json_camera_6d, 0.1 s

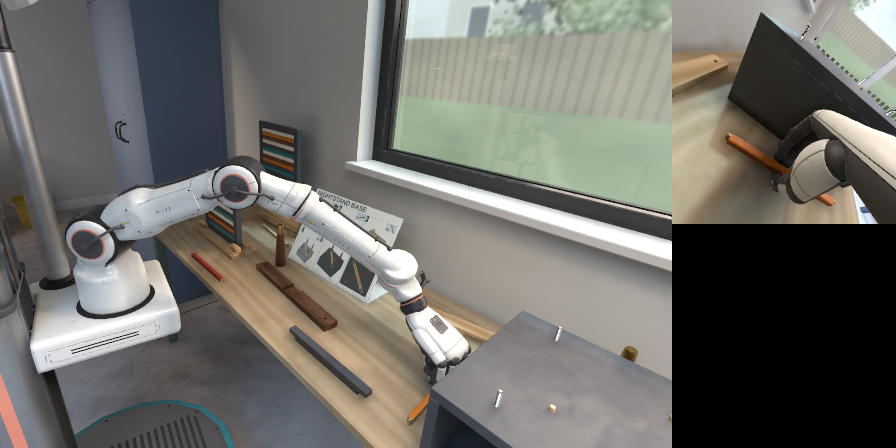R 254 380 895, 0 94 34, 71 24 -66, 20, tips 21 45 177, 34 87 178, 9 87 178, -14 57 93, -30 56 84. Base. Camera 1461, 5 -92 -38
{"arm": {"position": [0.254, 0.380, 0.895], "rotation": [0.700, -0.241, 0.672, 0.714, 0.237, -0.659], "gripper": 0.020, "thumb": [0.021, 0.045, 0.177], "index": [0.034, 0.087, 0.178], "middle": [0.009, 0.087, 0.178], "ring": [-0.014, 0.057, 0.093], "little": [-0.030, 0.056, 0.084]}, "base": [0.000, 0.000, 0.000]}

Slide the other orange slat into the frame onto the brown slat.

{"arm": {"position": [0.254, 0.384, 0.896], "rotation": [0.700, -0.239, 0.673, 0.714, 0.236, -0.659], "gripper": 0.003, "thumb": [0.023, 0.062, 0.171], "index": [0.032, 0.079, 0.175], "middle": [0.009, 0.079, 0.175], "ring": [-0.015, 0.057, 0.091], "little": [-0.029, 0.056, 0.082]}, "base": [0.000, 0.000, 0.000]}
